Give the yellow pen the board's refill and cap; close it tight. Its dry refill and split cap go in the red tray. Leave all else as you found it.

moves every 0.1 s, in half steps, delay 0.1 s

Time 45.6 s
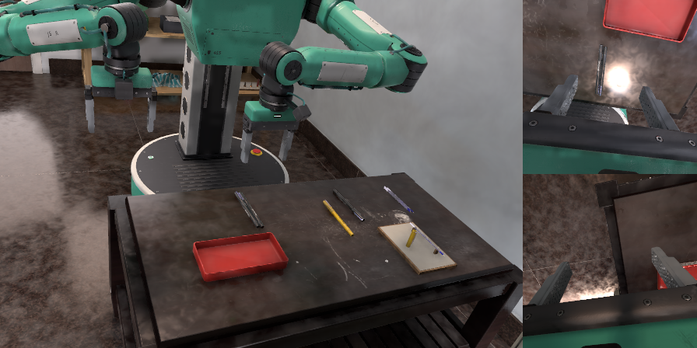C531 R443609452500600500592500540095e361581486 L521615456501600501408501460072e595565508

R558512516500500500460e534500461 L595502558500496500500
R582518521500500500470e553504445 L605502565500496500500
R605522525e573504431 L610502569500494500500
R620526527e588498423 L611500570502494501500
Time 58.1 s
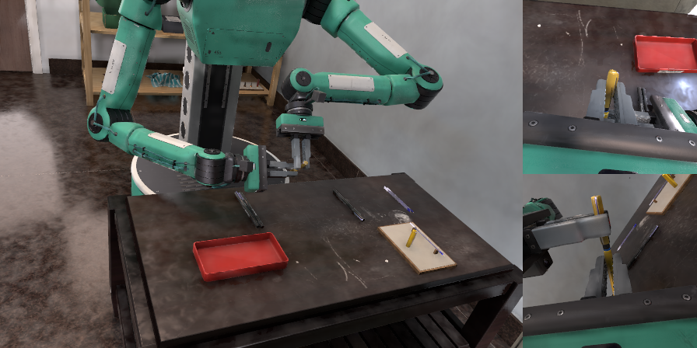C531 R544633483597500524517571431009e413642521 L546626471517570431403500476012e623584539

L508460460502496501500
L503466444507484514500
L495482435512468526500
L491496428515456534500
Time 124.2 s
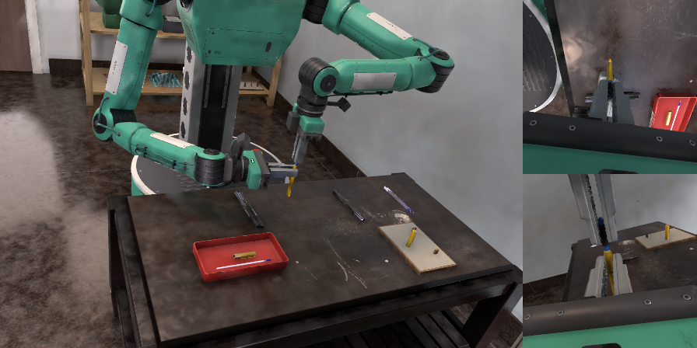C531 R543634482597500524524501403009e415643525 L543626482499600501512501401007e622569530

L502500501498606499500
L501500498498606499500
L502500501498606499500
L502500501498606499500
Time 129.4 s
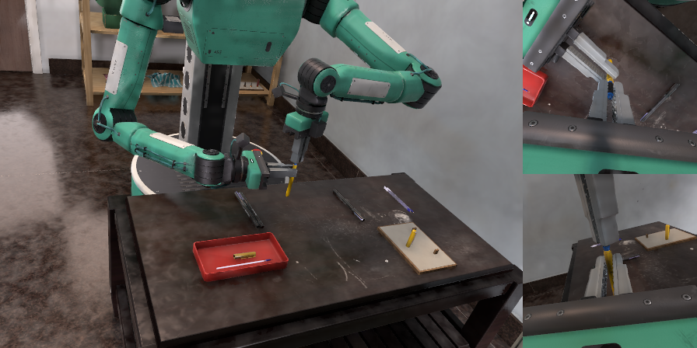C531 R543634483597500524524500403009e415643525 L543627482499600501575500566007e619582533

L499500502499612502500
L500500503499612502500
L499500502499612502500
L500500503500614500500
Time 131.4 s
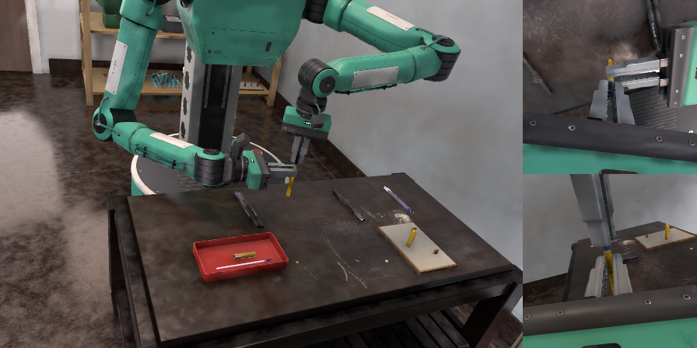C531 R543634482597500524524501403009e415643525 L543627482499600502405499530007e622560528

L500500503497606500510
L500500500499566502509
L500498500500518500500
L500498500501460498500
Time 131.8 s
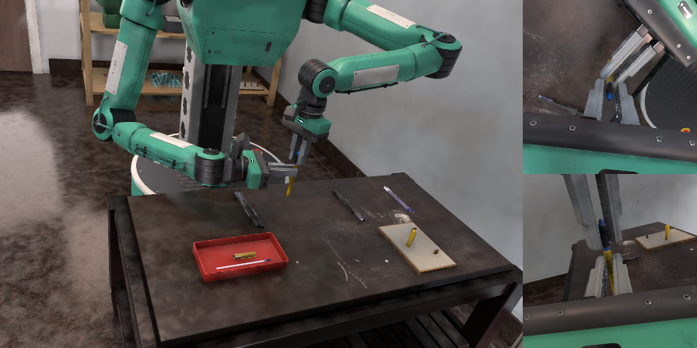C531 R543633482597500524524500403009e415643525 L543627482499600501430498572016e622558527

L499498502501414498500
L499498502500392500500
L499498502501388498500
L500498500501386498500
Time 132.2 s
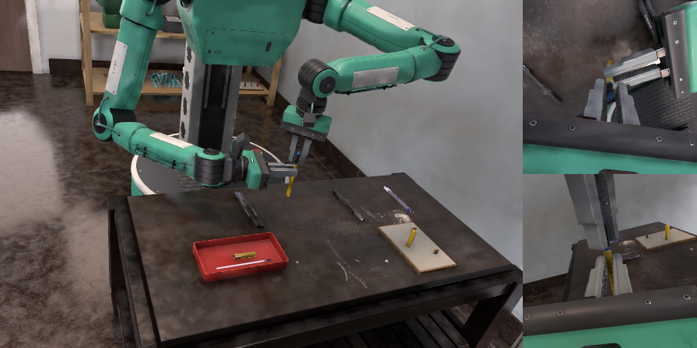C531 R543633482597500524524500403009e415643525 L543627482499600501402499520016e622560528

L500498500501386498500e499512502
L500498503501388498500
L499498502501388498500
L499500502501388498500
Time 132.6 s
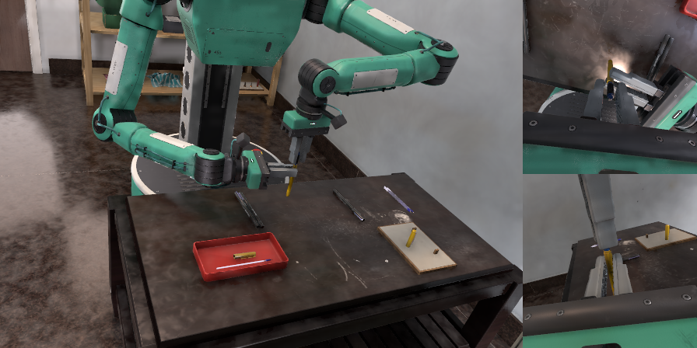C531 R543633482597500524524501403009e415643525 L543627482499600502425500434016e622564529

L499500502501388498500
L500498500500388497500
L500498500500388497500
L499498502501386498500
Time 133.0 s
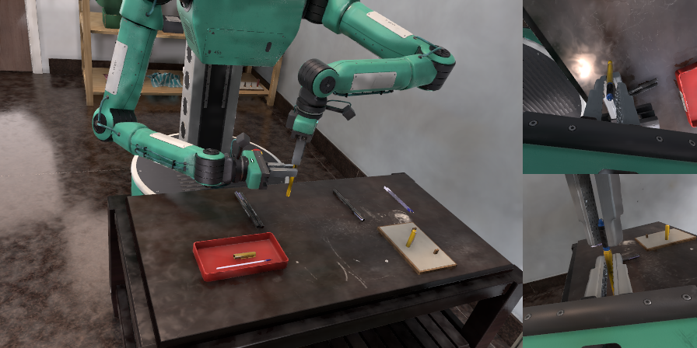C531 R543633482597500524524500403009e415643525 L543627482500600501497501400016e621568529

L499498502500388500500e499514504
L499500502501388498500
L499498502501388498500
L500498500501388498500
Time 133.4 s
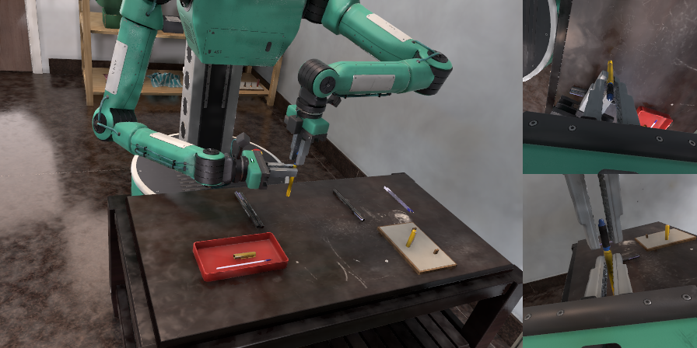C531 R543633482597500524524500403009e415643525 L542627482499600502563502422016e621570530

L500498503501388498500
L499498502500388497500
L499500502500388497500
L500498500501388498500
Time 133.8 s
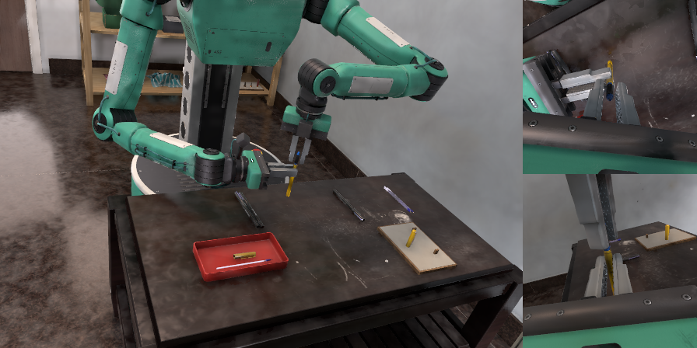C531 R543633482597500524524500403009e415643525 L543627482500600501600501493016e620575531

L500498500501388498500
L500498500501388498500e495520503
L499500502501388498500
L500498503501388498500
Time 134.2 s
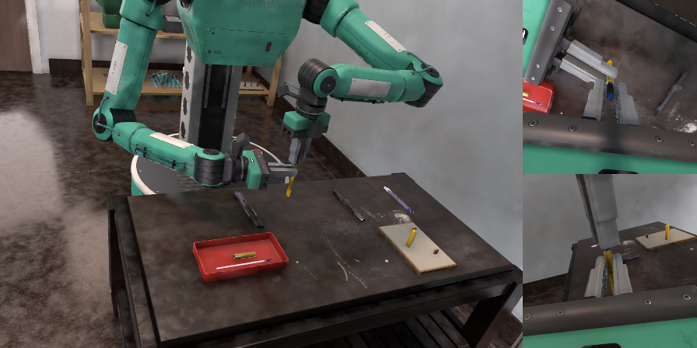C531 R543633482597500524524501403009e415643525 L543627482499600501574500567016e619580532

L499498502501394498500
L499500502501432498500
hold
hold
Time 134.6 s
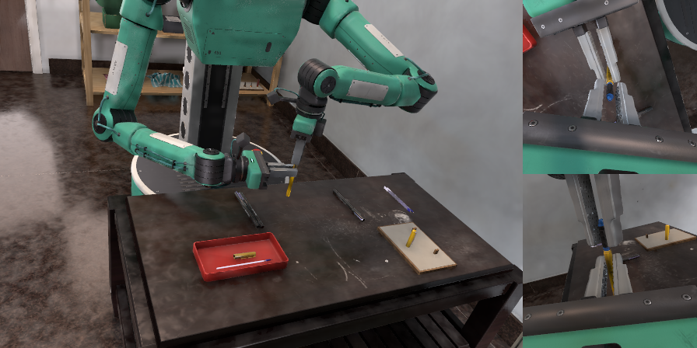C531 R543633482597500524524500403009e415643525 L542627482499600502523499597016e618585534

hold
L502496501498500499484
hold
hold
L500498500499508502500
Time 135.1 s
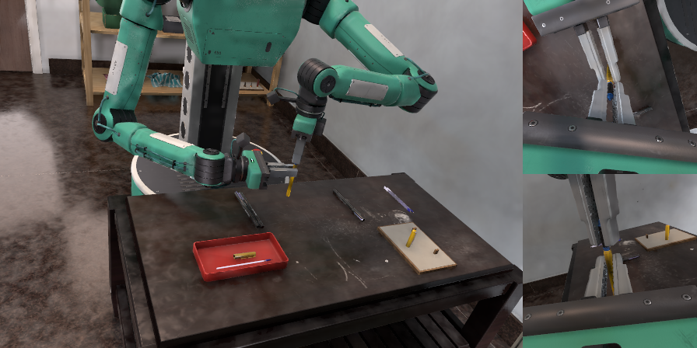C531 R543633483597500524524500403009e415643525 L543627482500600501522499597008e618585534

L500498500499546502500
L499498502500586500500
L499498502498608499500
L499498502497612500500
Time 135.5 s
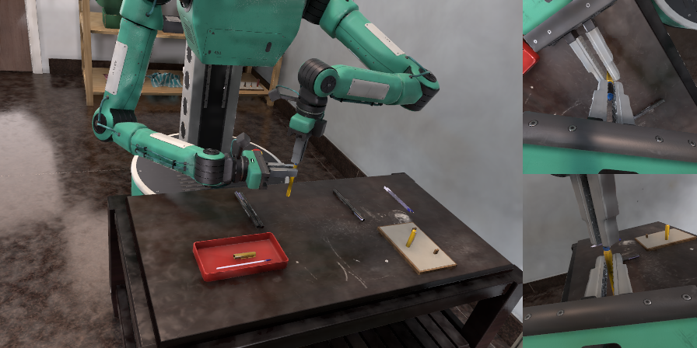C531 R543633482597500524524500403009e415643525 L543627482499600501551499586008e619583533

L502498501499612502500
L502498501499612502500
L500498500499612502500
L499498502497614500500
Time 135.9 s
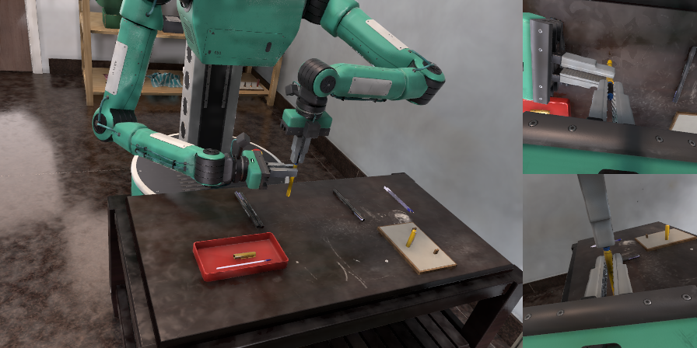C531 R543633482597500524524501403009e415643525 L543627482499600501598500522008e620578532

L499498502498612499500
L499498502500612500500
L499500502500612500500
L502500501499612502500
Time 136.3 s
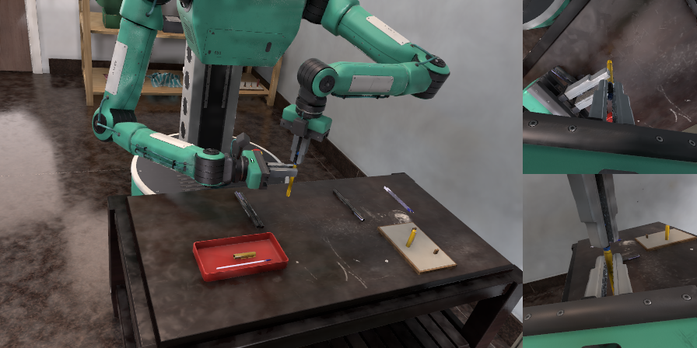C531 R543633482597500524524500403009e415643525 L543627482500600501577501436008e621572530

L500498503499612502500
L502498501499612502500e504472495
L499498502500612500500
L499500502500614500500
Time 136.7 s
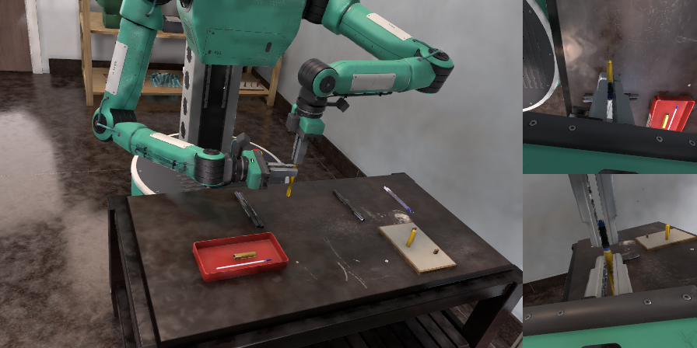C531 R543633483597500524524500403009e415643525 L543627482499600500516501401008e622568530

L499500502500612500500
L500498503499612502500
L502498501499612502500
L502498501499614502500
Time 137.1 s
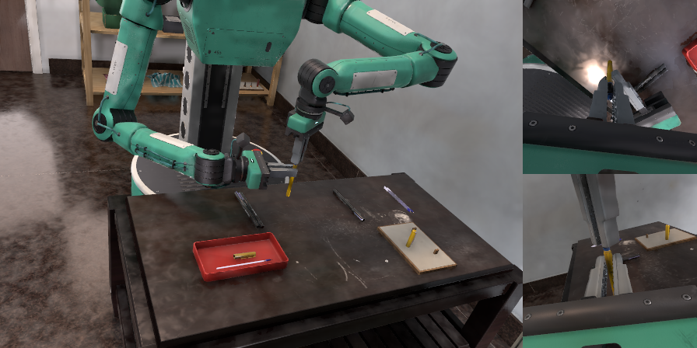C531 R543633483597500524524500403009e415643525 L543627482499600501439500420008e622564529

L500500500498612499500
L499500502498612499500
L500498503498612499500
L500498503499612502500
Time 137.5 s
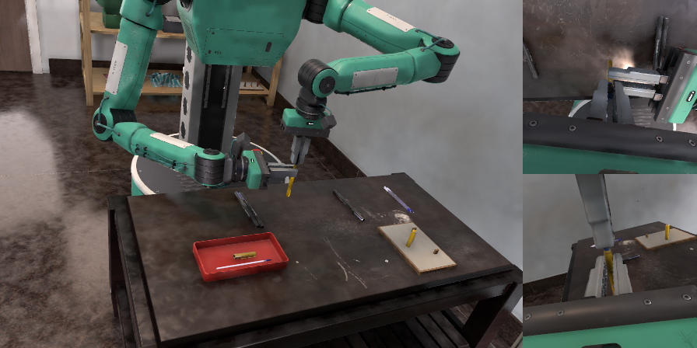C531 R543633482597500524524500403009e415643525 L543627482499600501401500490008e622561528

L500498503500612500500
L502500501500604500510
L500500500500568500509
hold
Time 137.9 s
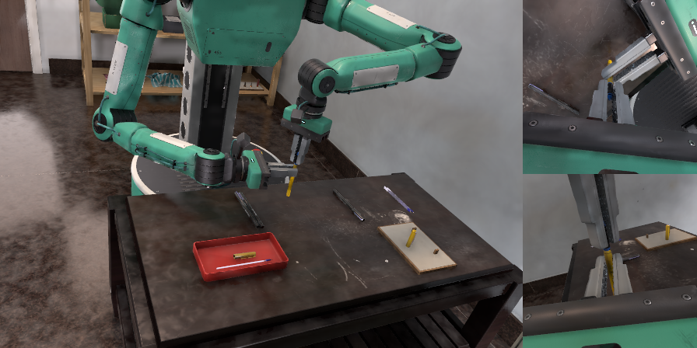C531 R543633483597500524524500403009e415643525 L543627482499600501423499564008e622558527

L500498503498504499500
hold
hold
L500498500500492500500
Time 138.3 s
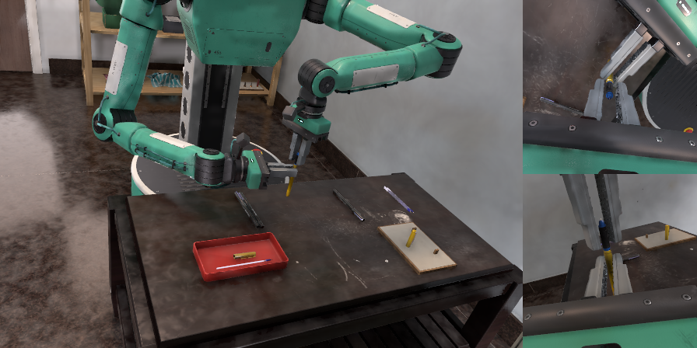C531 R543633482597500524524500403009e415643525 L543627482499600501431499573017e622558527

L500498500500454500500
L500498500501414498500e500506500
L499500502501392498500
L499498502500388500500
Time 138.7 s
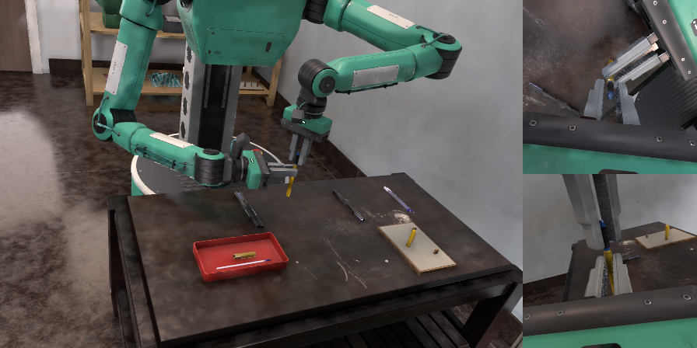C531 R543633482597500524524501403009e415643525 L543627482500600501408500539017e622559527

L499498502500388500500
L500498500500388500500
L499500502501388498500
L499498502503388500500
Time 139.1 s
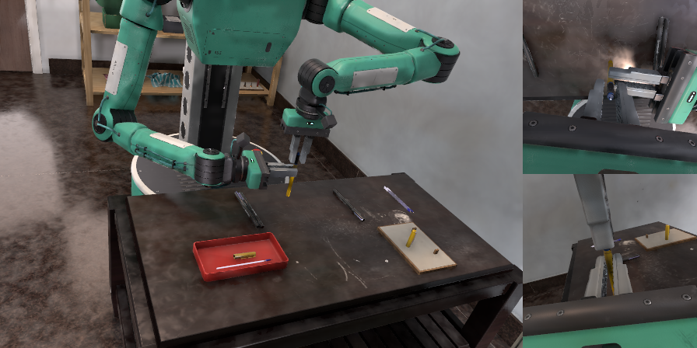C531 R543633482597500524524500403009e415643525 L543627482500600500405500469017e622562528

L499498502500386500500e500510503
L500498500500386500500
L499498502500388500500
L499500502501388498500
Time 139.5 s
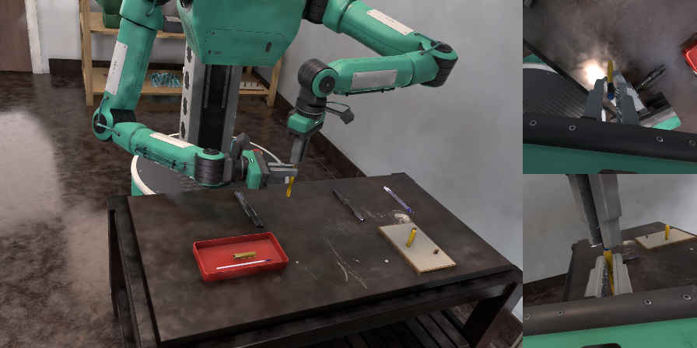C531 R543633482597500524524500403009e415643525 L543627482499600501467501406017e622566529

L499498502501388498500
L500498500500388500500
L500498500500388500500
L500500503501388498500
